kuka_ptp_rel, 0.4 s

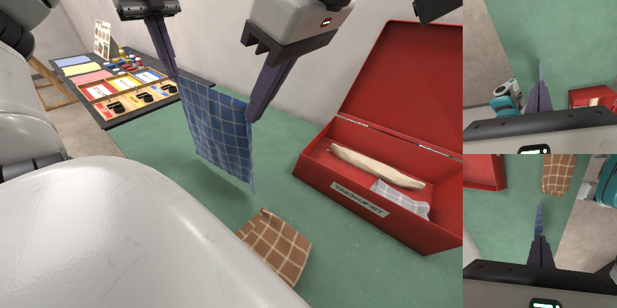R joints 134 -8 -97 73 139 -72 -9, 346 201 1122, 1 34 -94, -100 4 0, 2. L joints 165 71 -141 77 122 -116 -86, 359 484 1121, -2 -28 -96, 100 -5 0, 2. Torso joints 310. Base. Head 43 46. Camera 129 55 1280, 51 48 -72, 68 -73 0

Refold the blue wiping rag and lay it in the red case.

R: GRIP(5.5)
L: PTP_REL {A1 -0.43, A2 0.13, A3 0.09, A4 -1.49, A5 -0.79, A6 -0.46, A7 -1.59}
L: GRIP(0.0)
